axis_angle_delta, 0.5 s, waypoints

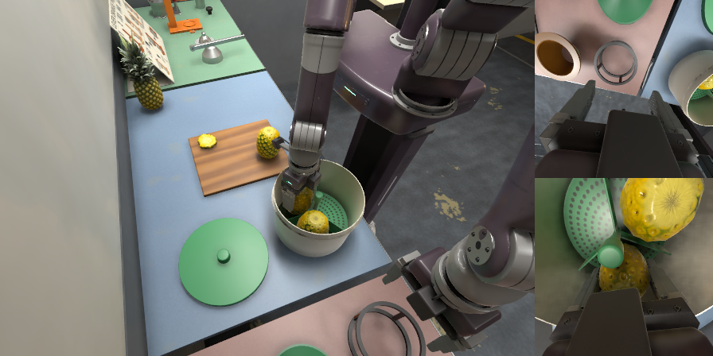R 314 161 887, 0 0 -100, 90 44 0, 76. L 302 503 1031, 0 1 -100, 0 -100 -1, 94. Base. Camera 552 494 1496, -25 -55 -80, -91 41 0

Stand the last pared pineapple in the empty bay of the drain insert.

right position: -0.1 0.0 0.1; rotation: 0.80 -0.60 0.06 0.2; gripper: 9.2
left position: 0.0 0.0 0.0; rotation: -0.64 0.76 0.09 0.4
base: 0.0 0.0 0.0
